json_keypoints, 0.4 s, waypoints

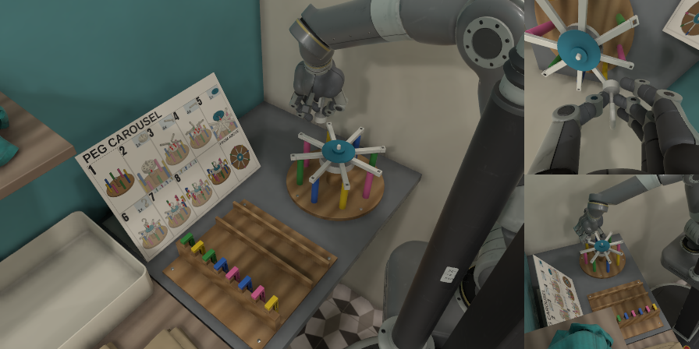R 480 377 209, 39 -4 -92, 20 98 4, 3, tips 0 -15 176, 30 22 178, 0 12 175, -30 22 178. Base. Camera -388 292 847, 68 20 -71, 24 -97 -4
{"arm": {"points": [433.7, 381.0, 320.0, 477.6, 365.1, 208.9, 482.2, 388.0, 209.9], "thumb": [0.0, -14.6, 176.4], "index": [30.3, 22.3, 177.9], "middle": [0.0, 12.1, 174.9], "ring": [-30.3, 22.0, 178.3]}, "base": [0.0, 0.0, 0.000]}

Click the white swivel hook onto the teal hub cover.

{"arm": {"points": [378.3, 337.7, 296.5, 425.3, 312.0, 188.7, 434.0, 330.0, 190.1], "thumb": [0.0, -6.7, 173.4], "index": [30.3, 22.9, 178.2], "middle": [0.0, 2.5, 170.6], "ring": [-30.3, 22.2, 178.3]}, "base": [0.7, 0.0, 0.000]}
